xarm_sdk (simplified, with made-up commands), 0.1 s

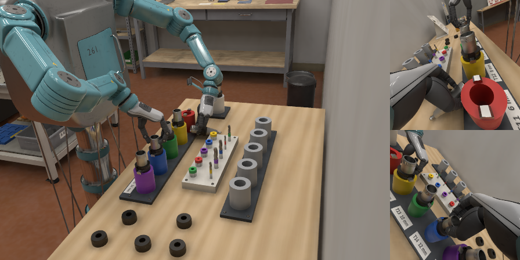R 322 -94 132, 0 0 -100, 96 27 0, 22, tips 15 28 124, 23 65 125, 6 66 125. L 377 172 35, -31 -14 -94, -40 92 0, 16, tips 16 -25 124, 16 -66 125, 6 -45 63. Base. Camera 805 -1007 702, -31 83 -47, 95 32 -6
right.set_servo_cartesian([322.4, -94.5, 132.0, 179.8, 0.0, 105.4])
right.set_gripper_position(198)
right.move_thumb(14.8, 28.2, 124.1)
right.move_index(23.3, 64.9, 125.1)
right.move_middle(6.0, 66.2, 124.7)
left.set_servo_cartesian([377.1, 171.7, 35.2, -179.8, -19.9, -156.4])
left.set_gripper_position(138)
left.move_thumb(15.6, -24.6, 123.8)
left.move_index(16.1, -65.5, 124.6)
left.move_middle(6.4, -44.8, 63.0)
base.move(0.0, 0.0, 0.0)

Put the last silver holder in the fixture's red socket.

right.set_servo_cartesian([322.3, -94.7, 132.8, 179.8, 0.0, 105.4])
right.set_gripper_position(63)
right.move_thumb(17.6, 56.4, 113.1)
right.move_index(21.6, 50.3, 120.3)
right.move_middle(5.7, 51.3, 118.0)
left.set_servo_cartesian([377.2, 171.7, 48.6, -179.8, -19.9, -156.5])
left.set_gripper_position(0)
left.move_thumb(16.5, -38.5, 120.8)
left.move_index(17.8, -52.1, 120.9)
left.move_middle(6.4, -44.3, 63.3)
base.move(-0.1, -0.2, 0.0)
